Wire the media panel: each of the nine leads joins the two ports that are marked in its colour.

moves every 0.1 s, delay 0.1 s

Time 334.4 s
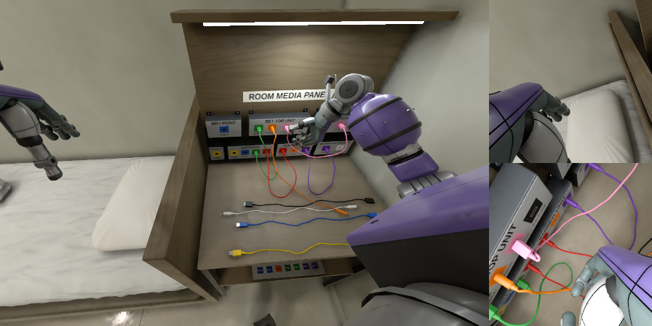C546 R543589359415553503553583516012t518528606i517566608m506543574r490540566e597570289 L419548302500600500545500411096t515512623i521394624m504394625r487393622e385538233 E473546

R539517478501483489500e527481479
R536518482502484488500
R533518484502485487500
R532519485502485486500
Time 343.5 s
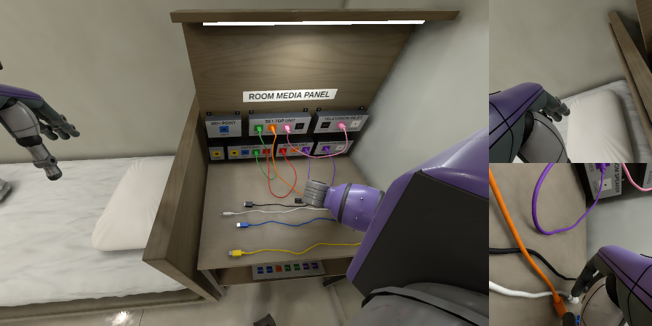C546 R593642323559573466555495583013t517527606i517566608m507544574r490540566e602578271 L419548302500600500545500411096t515512623i521394624m504394625r487393622e385538232 E473546

R499505499500500500500
R497502497
R494501493
R493501492e500500500
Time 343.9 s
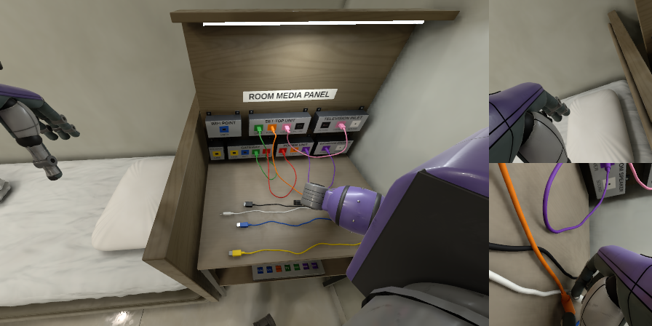C546 R592643322559574466555495583013t517527606i517566608m507544574r490540566e601579271 L419548302500600500545500411096t515512623i521394624m504394625r487393622e385538233 E473546

R494501493
R498503497
R500507500
R501506501
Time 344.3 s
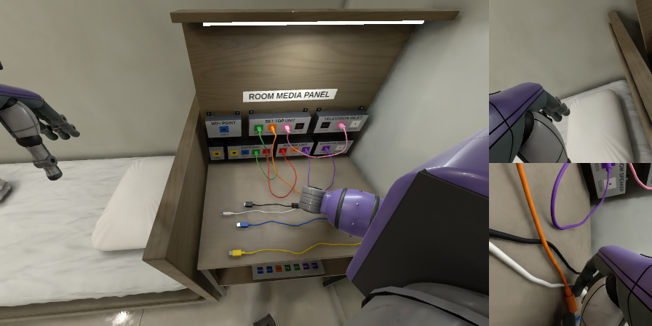C546 R590644320559573466555494583013t517527606i517566608m507544574r490540566e601579271 L419548302500600500545500411096t515512623i521394624m504394625r487393622e385538233 E473546

hold
hold
Rt502501501
Rt503501501
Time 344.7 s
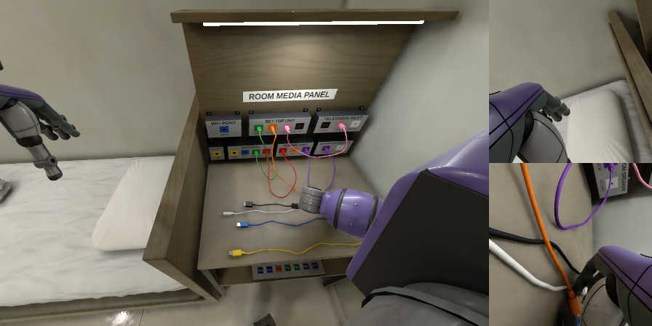C546 R590645321559574466555495583013t516527606i517566608m507544574r490540566e601580271 L419548302500600500545500411096t515512623i521394624m504394625r487393622e385538233 E473546

Rt503500501i500499500
Rt502504500i501495500
hold
Rt502505500i501495500
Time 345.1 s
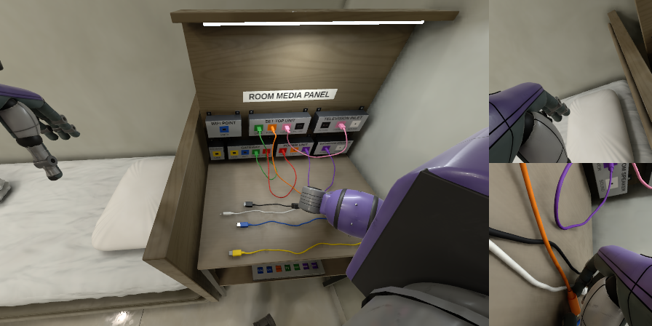C546 R590645321559574466555495583010t516529606i518563608m507544574r490540566e601580271 L419548302500600500545500411096t515512623i521394624m504394625r487393622e385538233 E473546

Ri500495500
Ri500495500
Rt501502500i501495500
Rt501503500i501494499
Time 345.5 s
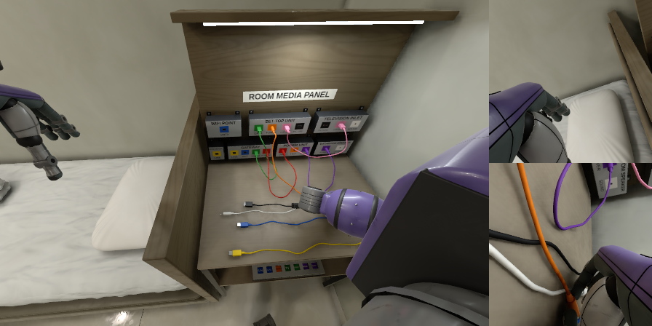C546 R590645321559574466555494583005t517532606i518560608m507544574r490540566e601580271 L419548302500600500545500411096t515512623i521394624m504394625r487393622e385538233 E473546

Rt501503500
R500503499t501503500i501494499
Rt501501500i501498499
Rt501505498i501494497m500500498r500500498
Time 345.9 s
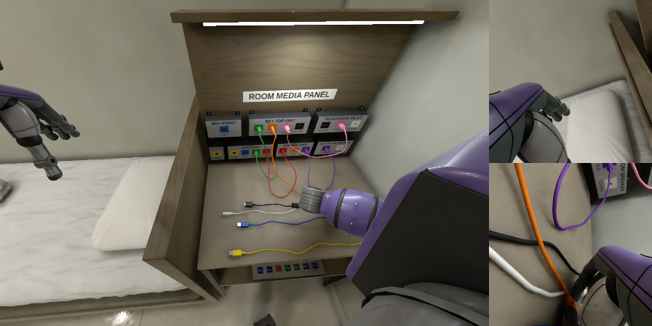C546 R591644321559574466555494583002t517534606i519558608m507544574r490540566e601580271 L419548302500600500545500411096t515512623i521394624m504394625r487393622e385538233 E473546

Rt502509495i502490494m500500497r500500497
Rt502510495i502489494m500500497
Rm500500497r500500497
Rm500500497r500500497
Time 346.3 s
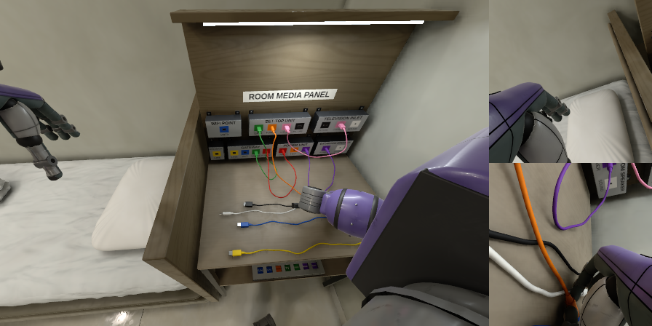C546 R591645321559574466555494583001t517535606i519558608m507544571r490540563e601580271 L419548302500600500545500411096t515512623i521394624m504394625r487393622e385538233 E473546

Ri502488494m500500497
Rm500500497r500501497
R500496500
R500486502t502510495m500500497r500501497
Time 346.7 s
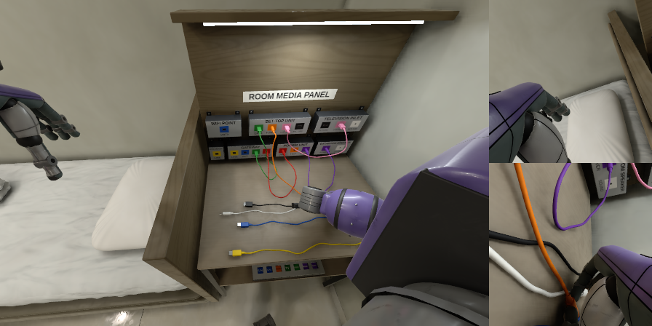C546 R591644321559574466555494583001t517535606i518557608m507544567r490541559e601580271 L419548302500600500545500411096t515512623i521394624m504394625r487393622e385538233 E473546

R502474506498498502500t501509496i502490495m500500497r500501497
R503467510495494505500t500506497i501493496
R503467512493490508500t500505498i501494497m500501498r500501499
R503468514492487510500t501506497i502493496r500501499
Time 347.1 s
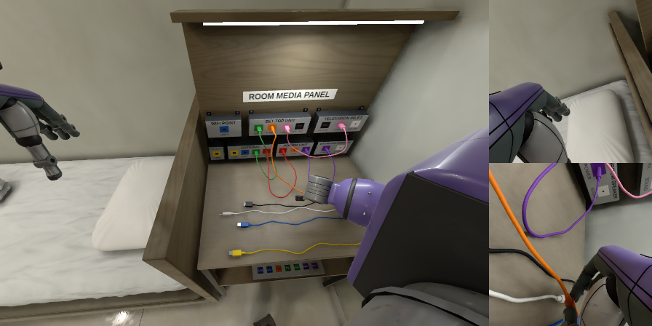C546 R591634324557575466550501586001t517534606i518557608m507544564r490542556e605573272 L419548302500600500545500411096t515512623i521394624m504394625r487393622e385538233 E473546

R502470514492486511500t501508497i502492496
R501473515492486512500t501509496i502491495
R499475514493486513500t501510495i501490494
R499477514494485513500t501511494i501489493
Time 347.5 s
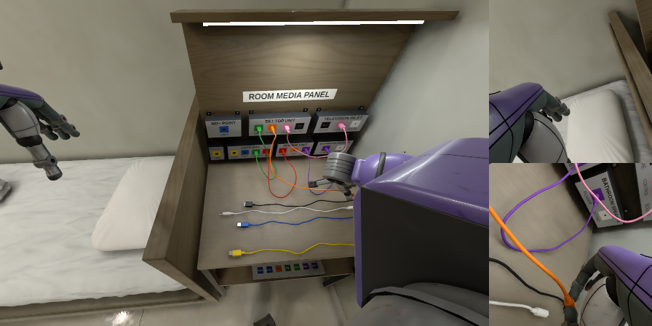C546 R591621330550581469528519594001t517534606i519557609m507545563r490543555e614553274 L419548302500600500545500411096t515512623i521394624m504394625r487393622e385538233 E473546

R499478513495485513500
R500478513496485513500
R499479512498485512500
R498480512499484512500
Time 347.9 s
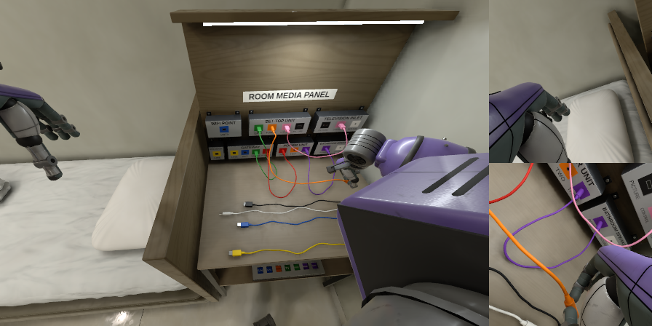C546 R591614335542587473506527596002t517534606i518557609m507545563r490543555e616553268 L419548302500600500545500411096t515512623i521394624m504394625r487393622e385538233 E473546

R496481511500484512500
R494481510501483511500
R493482509502483510500
R491483509504483510500
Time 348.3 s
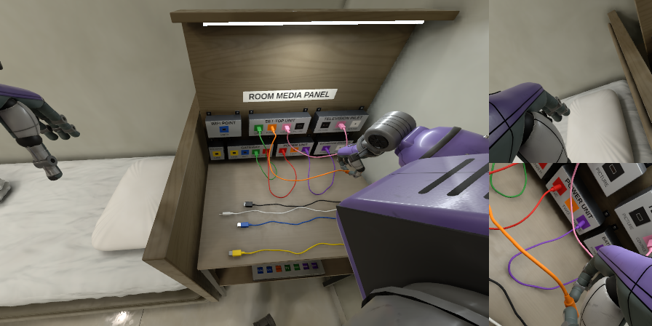C546 R588606340533593482479526594002t517534606i518557609m507545563r490543555e616556262 L419548302500600500545500411096t515512623i521394624m504394625r487393622e385538233 E473546

R490485508505483509500
R487486507506482508500
R486488506507482506500
R484490505508482505500
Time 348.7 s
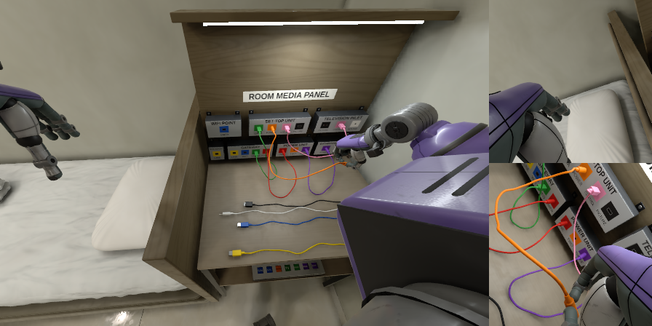C546 R583600344523597498451513586002t517534606i519557609m507545563r490543555e616559258 L419548302500600500545500411096t515512623i521394624m504394625r487393622e385538233 E473546

R483493505509482503500
R482497504509482502500t501508496i501492495
R482502504510482501500t501507497i501493496
R483506503510483501500t501505498i501494497e499503495
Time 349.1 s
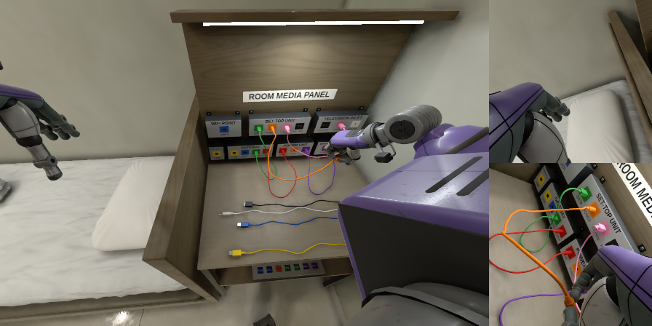C546 R575598346519597516430501572002t517534606i518557609m507545563r490543555e615561257 L419548302500600500545500411096t515512623i521394624m504394625r487393622e385538233 E473546

R484509503510483500500t501506497i501493496
R486512503510482498500i501494497
R488515503510482497500i502493496
R490516503510483497500i501494497
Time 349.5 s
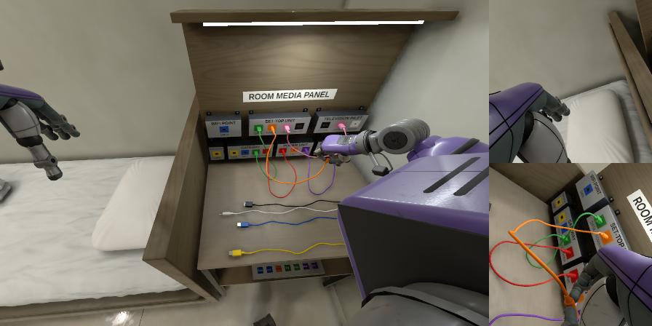C546 R570602348515594532416495554002t518534607i518557609m507545563r490543555e615562255 L419548302500600500545500411096t515512623i521394624m504394625r487393622e385538233 E473546

R491517503510483496500i501493496
R492519503510483495500t501505498i501494497
R493520504509483495500
R493520504509483495500
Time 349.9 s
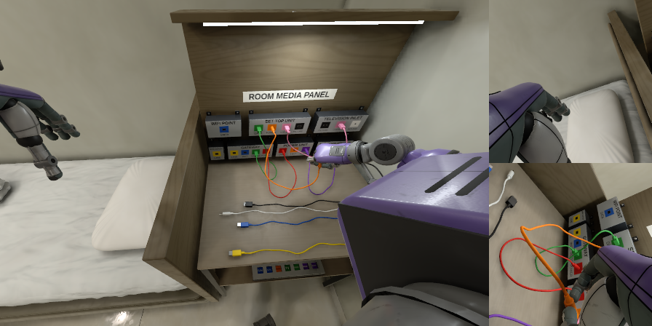C546 R566609350511587548406494532002t518534607i519556609m507545563r490543555e615564255 L419548302500600500545500411096t515512623i521394624m504394625r487393622e385538233 E473546

R493521505509483493500
R494522506509483493500
R494523508509483493500
R495524510508483492500
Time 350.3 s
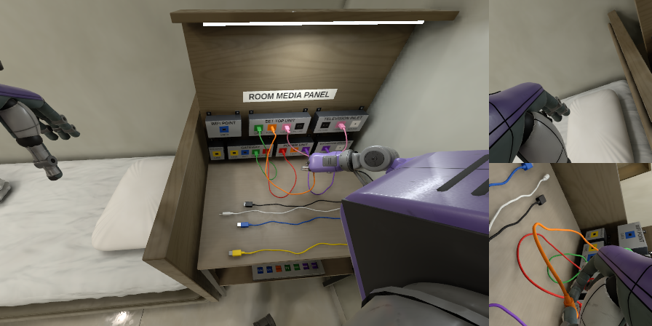C546 R563617353505580560400500508002t518534607i519556609m507545563r490543555e614565258 L419548302500600500545500411096t515512623i521394624m504394625r487393622e385538233 E473546

R495522516507485492500
R495520522505489494500t500506497i500494496
R496514528503493497500t501507497i501493496
R497508532t501508496i501492495
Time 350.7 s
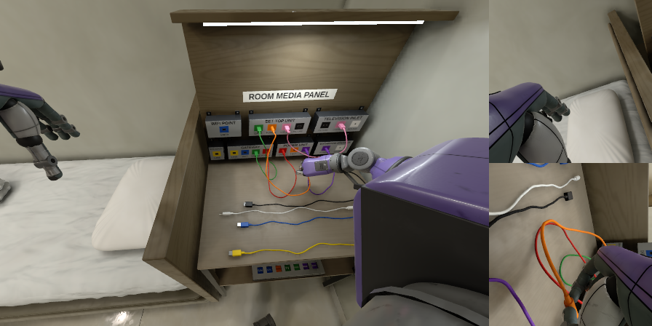C546 R561626360501574567401510490002t518534607i519556609m507545563r490543555e610568265 L419548302500600500545500411096t515512623i521394624m504394625r487393622e385538233 E473546

R497503535t501510495i502491494
R497503536t501511495i502490494
R497503535t501512494i502489493
R498502531
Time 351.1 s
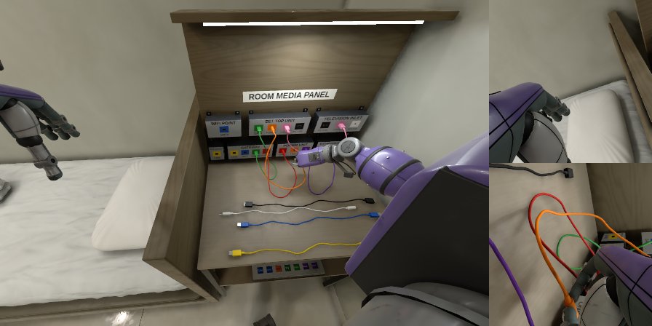C546 R559628376499574568401510488001t518534607i520556609m507545563r490543555e601573280 L419548302500600500545500411096t515512623i521394624m504394625r487393622e385538233 E473546

R498501526
R499501520
R499500512t501508496i502492495
R499500505t500506497i501494497
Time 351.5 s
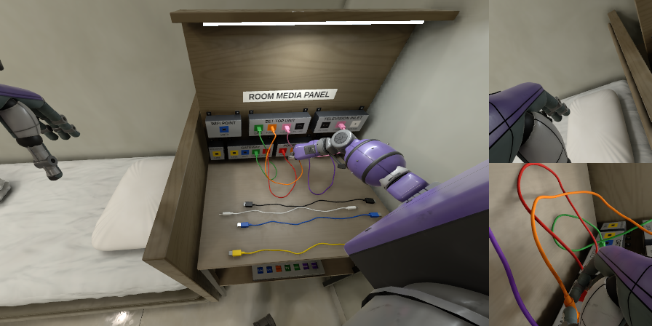C546 R559628385499574568401510488001t518534607i519557609m507545563r490543555e594575287 L419548302500600500545500411096t515512623i521394624m504394625r487393622e385538233 E473546

hold
hold
hold
hold
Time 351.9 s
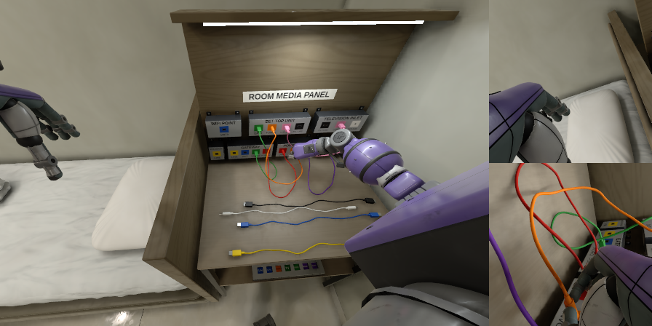C546 R559629385500574568401510488002t517534607i518557609m507545563r490543555e594575287 L419548302500600500545500411096t515512623i521394624m504394625r487393622e385538233 E473546

R499499502499500499500
R499498503498500499500
R499498504
R499500503
R499501502
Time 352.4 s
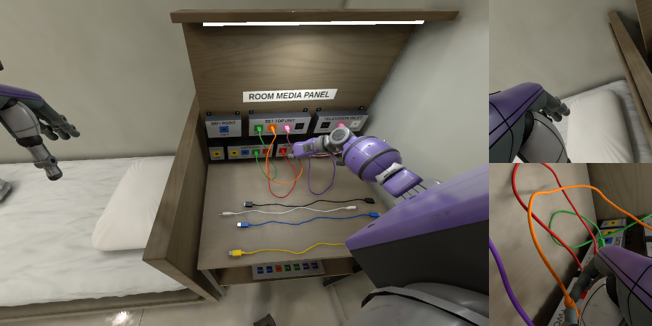C546 R558628386500575566401511488002t517534607i518557609m507545563r490543555e593575289 L419548302500600500545500411096t515512623i521394624m504394625r487393622e385538233 E473546

hold
hold
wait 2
R499500501
R499500503
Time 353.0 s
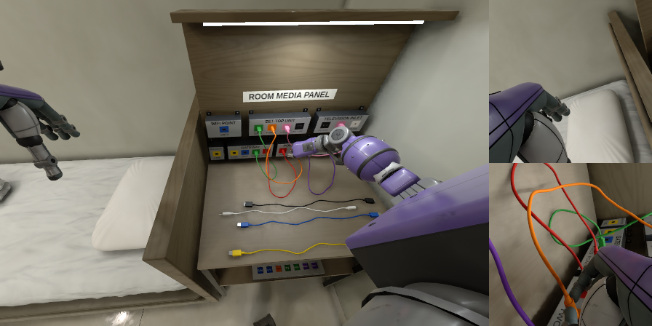C546 R558628387500575566401511488002t517534607i518557609m507545563r490543555e593575289 L419548302500600500545500411096t515512623i521394624m504394625r487393622e385538233 E473546

R499500504
R500500504
R500500503
R500500503500500501500i502493496
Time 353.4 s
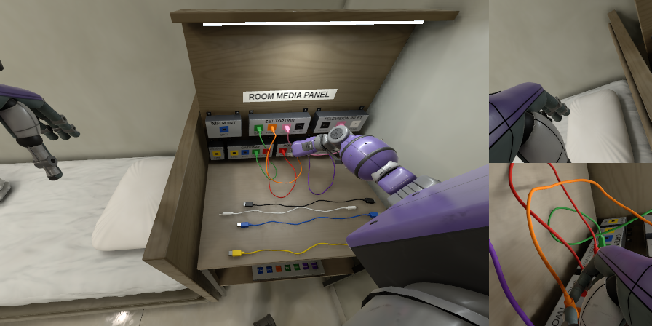C546 R558628388500575566401511488002t517534607i518557609m507545563r490543555e592575290 L419548302500600500545500411096t515512623i521394624m504394625r487393622e385538233 E473546

Rt501508496i502492495
Rt501509496i502491495
Rt501510495i501490494
Rt501513493i502487492r500500501
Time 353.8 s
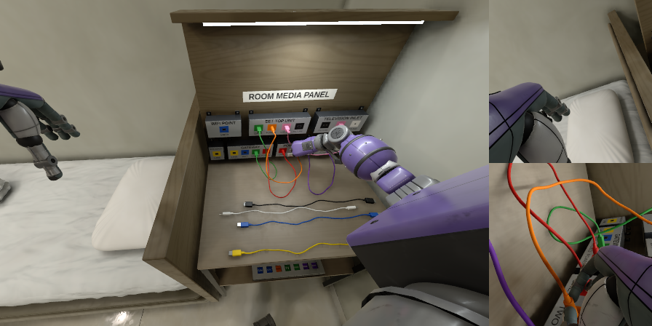C546 R558628388500575566401510488001t518534606i520556609m507545563r490543555e591575291 L419548302500600500545500411096t515512623i521394624m504394625r487393622e385538233 E473546

Rt502519489i503482488
R500500503t503521487i505480486
R500500504
R500500505t502522487
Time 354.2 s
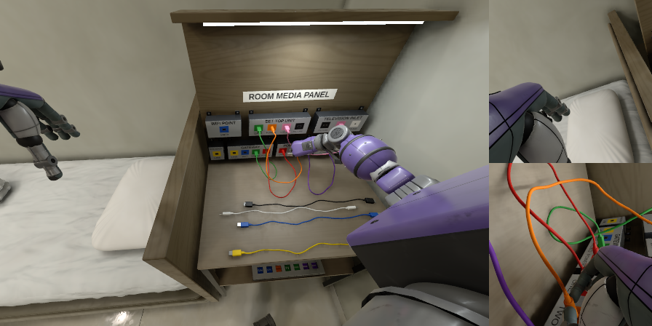C546 R558628388499575566401510488002t518534607i518556608m507545563r490543556e591575291 L419548302500600500545500411096t515512623i521394624m504394625r487393622e385538233 E473546

R501500506
R501500507
R501500507
R501500506
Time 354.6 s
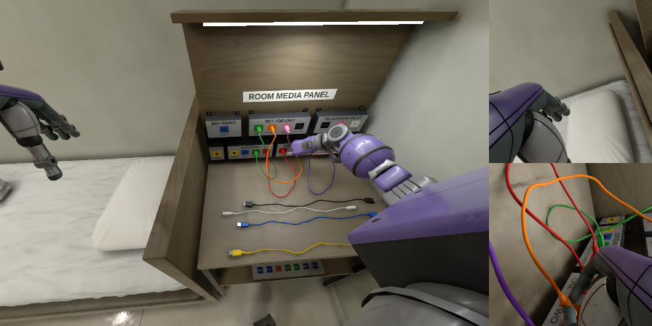C546 R558628390499575566401510488000t519535607i519556608m507545563r490543556e590575293 L419548302500600500545500411096t515512623i521394624m504394625r487393622e385538233 E473546

hold
R501500506500500500500
hold
hold
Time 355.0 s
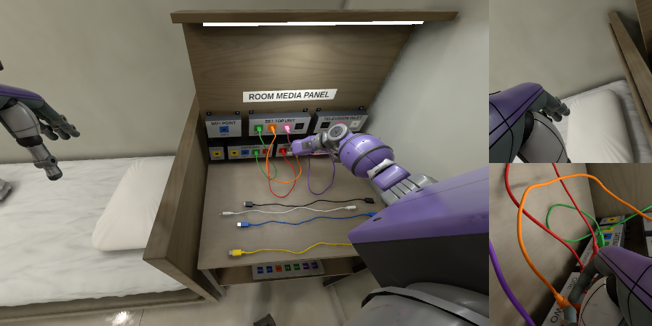C546 R558628390499575566401510487000t519535607i519555608m507545563r490543556e589575293 L419548302500600500545500411096t515512623i521394624m504394625r487393622e385538233 E473546

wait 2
R501500501
R500500497
R500500494
R500501493
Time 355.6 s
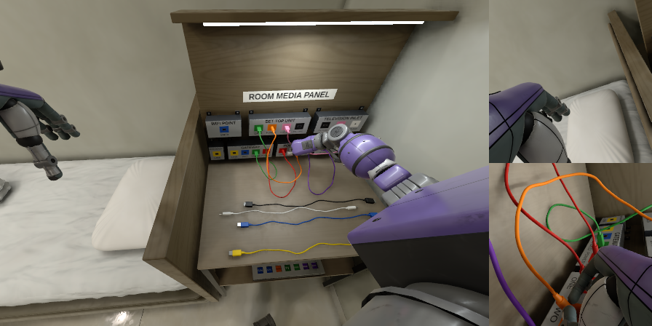C546 R558628389499575566401510488000t518535607i519555608m507545563r490543556e590575292 L419548302500600500545500411096t515512623i521394624m504394625r487393622e385538233 E473546

R500501494t502517489i503485490r500500499
Rt502517489
Ri503484489
Rt503518488i504483488
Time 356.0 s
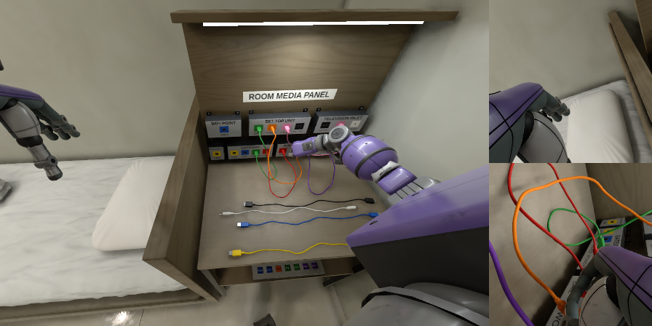C546 R558628387499575566401510488000t518540605i520550606m507545563r490543556e592575290 L419548302500600500545500411096t515512623i521394624m504394625r487393622e385538233 E473546

hold
Rt502518488
Rt501513491i502490492m500500502r500499503
Rt500501498i500502498m500499504r500497506
Rt499493501i498511501m499499509r500498506
R500500500t499492502i498511502m500500506r500499506
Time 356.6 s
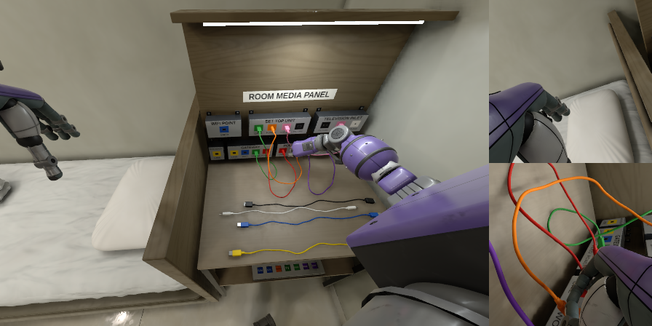C546 R558628387499575566401510488000t518540605i520552606m507544566r490541559e592575290 L419548302500600500545500411096t515512623i521394624m504394625r487393622e385538233 E473546

Rt500492502m500500504r500500506
Rm500500502
Ri500501500m500500502
Rm500500502
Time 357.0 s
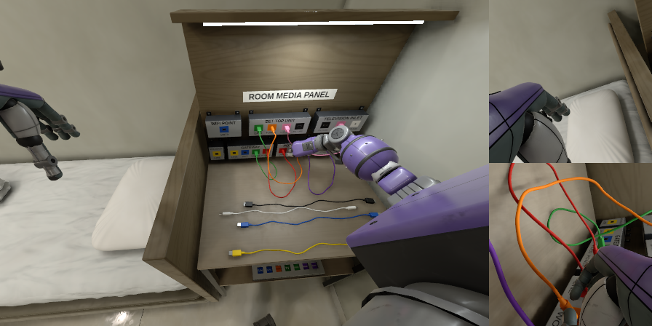C546 R558628387499575566401510488006t518532607i518562608m507544572r490541566e592575290 L419548302500600500545500411096t515512623i521394624m504394625r487393622e385538233 E473546

Rm500500502
R500500500500500499500
R501501498500500496500
R502503496501500493500
R502505496501500491500
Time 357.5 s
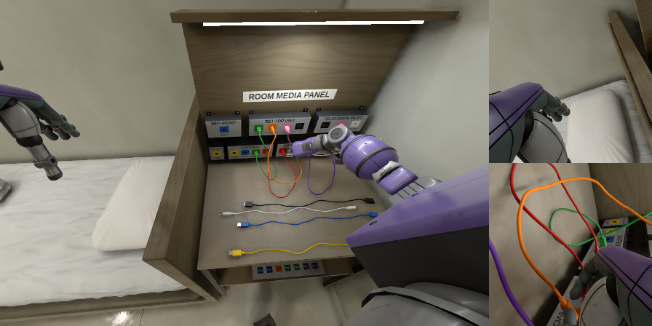C546 R558629387503575566402515488006t518532607i518562608m507544574r490541566e593574290 L419548302500600500545500411096t515512623i521394624m504394625r487393622e385538233 E473546

R502507497501500490500
R502507498501500492500
R502507499500500494500
R501504500500500497500
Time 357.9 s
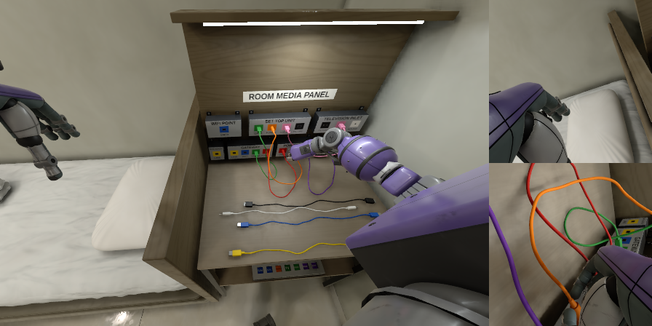C546 R559631386511573567404525488006t518532607i518562608m507544574r490541566e594574289 L419548302500600500545500411096t515512623i521394624m504394625r487393622e385538233 E473546

hold
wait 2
R500499499
R500497499
R500497499
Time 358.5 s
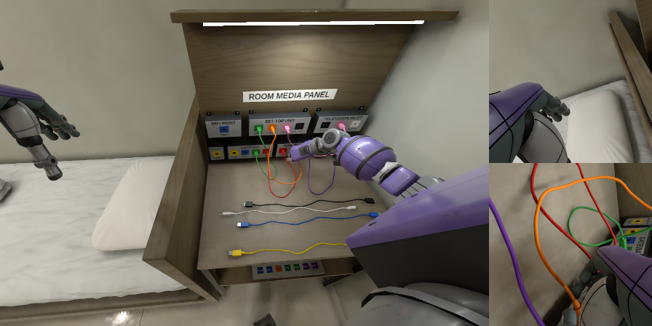C546 R560632386512573567404527488006t518532607i518562608m507544574r490541566e594573289 L419548302500600500545500411096t515512623i521394624m504394625r487393622e385538233 E473546

hold
hold
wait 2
Rt500505500i501495500
hold
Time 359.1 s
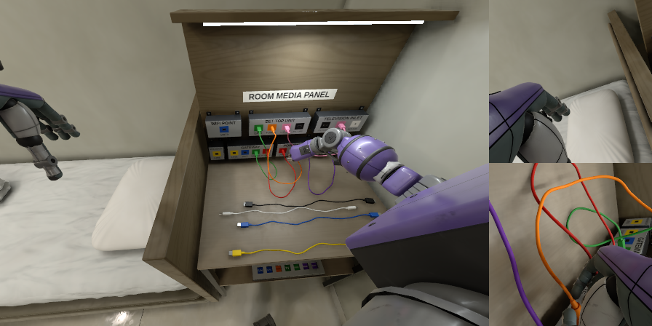C546 R560631385512573567404527488005t518533607i518561608m507544574r490541566e594573289 L419548302500600500545500411096t515512623i521394624m504394625r487393622e385538233 E473546

Ri501495500
Ri500495500
Ri500495500
Rt500501500i499500500
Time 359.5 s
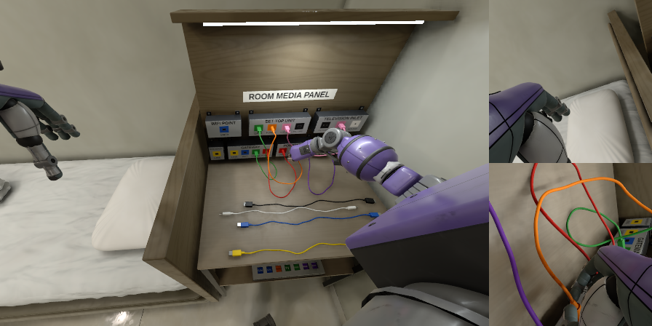C546 R559631385512573567404527488000t518537607i519556608m507544574r490541566e594573289 L419548302500600500545500411096t515512623i521394624m504394625r487393622e385538233 E473546

Rt500502498i501496498r500500499
Rt501508495i502491494m500500497r500500497
Rt501511493i503487492
Ri502488493m500500497r500500497
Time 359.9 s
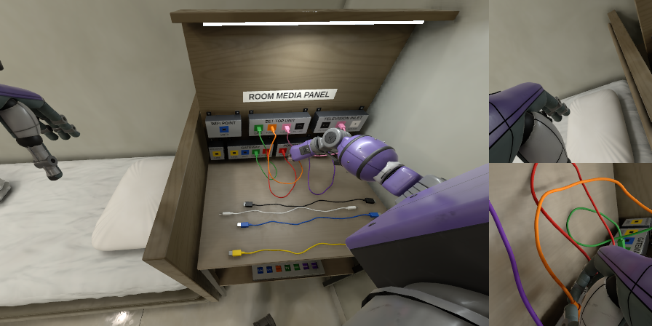C546 R560631386512573567404527488000t518538606i519553607m507544572r490541565e594573289 L419548302500600500545500411096t515512623i521394624m504394625r487393622e385538233 E473546

Rm500500497r500500497
Rt501506498i501494498m500500497
Rt500505499i500496499m500500497r500500497
Rm500500497r500501497
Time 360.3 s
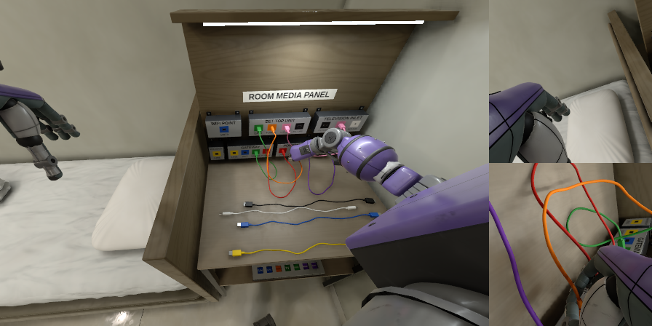C546 R560631385512573567404527488000t518539605i520550606m507544568r490541561e594573289 L419548302500600500545500411096t515512623i521394624m504394625r487393622e385538233 E473546

Ri501495498m500500497
Rt501504498i501497498m500500499r500500499
Rt501499499i500503499m500500502r500499503
Rt500493502i498511501m500500506r500499506
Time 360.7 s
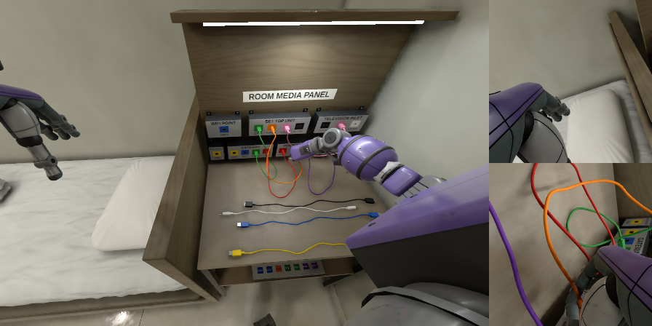C546 R560631385512573567404527488000t517539606i520550607m507544566r490541559e594573289 L419548302500600500545500411096t515512623i521394624m504394625r487393622e385538233 E473546

Rt500491501i498513501m500499507
Rt500493501m499500506r500500505
Ri499506500m499500502
Ri499504500m500501501
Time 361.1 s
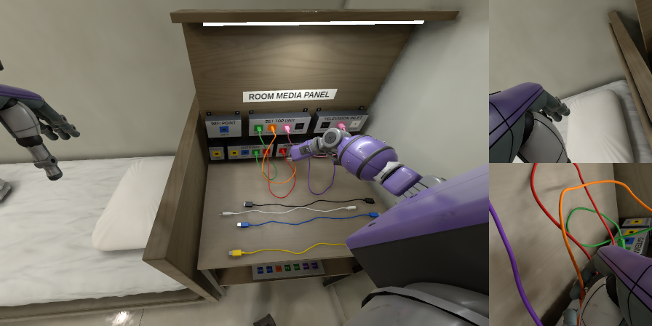C546 R560631386512573567404527488007t518531607i518563608m506543574r490540566e594573289 L419548302500600500545500411096t515512623i521394624m504394625r487393622e385538233 E473546

hold
Rm500500501
Ri499500500
R499500500i500499500
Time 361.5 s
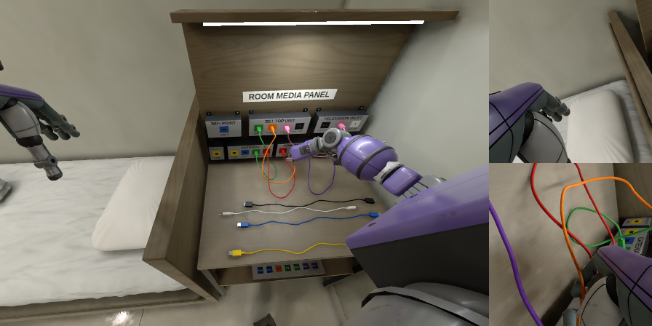C546 R560631386512573567404527488009t518531607i517565608m506543574r490540566e594573289 L419548302500600500545500411096t515512623i521394624m504394625r487393622e385538233 E473546

R499500501
R498499503i500499500
R498499504i500499500
hold
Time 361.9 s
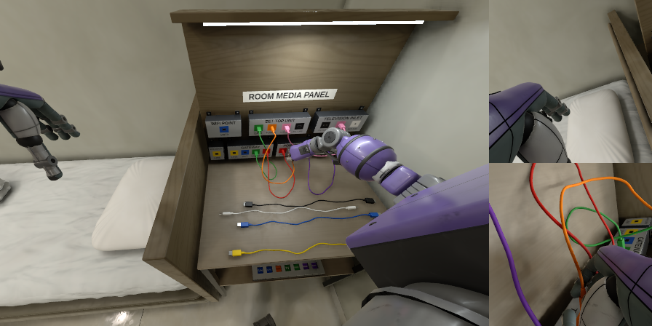C546 R559631386512573567405527488008t518531607i518564608m506543574r490540566e593573290 L419548302500600500545500411096t515512623i521394624m504394625r487393622e385538233 E473546

R499499502i500498500
R500499502
hold
Rm500501500
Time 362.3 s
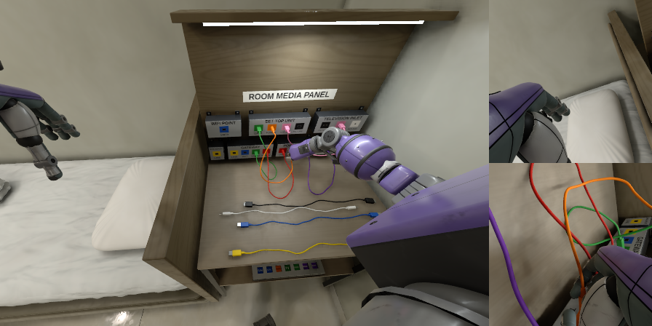C546 R559631387512573567405527488008t518531607i518563608m506543574r490540566e593573291 L419548302500600500545500411096t515512623i521394624m504394625r487393622e385538233 E473546

hold
Rt500504500i501494500
Rm500500501
Rt500504500
Ri501494499
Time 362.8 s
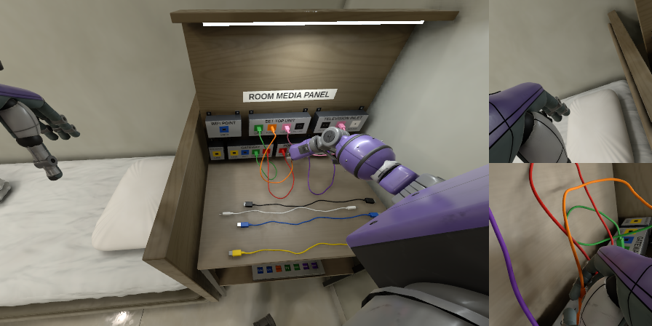C546 R559631387512573567405527488003t518534607i519559609m506544574r490540566e593573291 L419548302500600500545500411096t515512623i521394624m504394625r487393622e385538233 E473546

Ri500494500
Rt500502499i500494499
Rt500502500i500494499
Rt500503500i501494499
